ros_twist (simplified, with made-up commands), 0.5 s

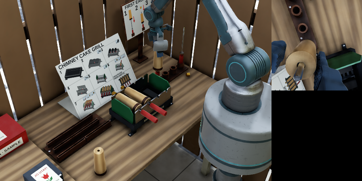R 485 -305 229, -14 -7 -99, -55 83 2, 56. Base. Camera -3 1202 1325, 29 -70 -65, -92 -38 0

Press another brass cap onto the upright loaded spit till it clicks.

twist: {linear: {x: -0.044, y: -0.024, z: 0.048}, angular: {x: -0.02, y: 0.02, z: 0.00}}
gripper: {position: 0.056}
cmd_vel: {linear: {x: 0.000, y: 0.000}, angular: {z: 0.000}}
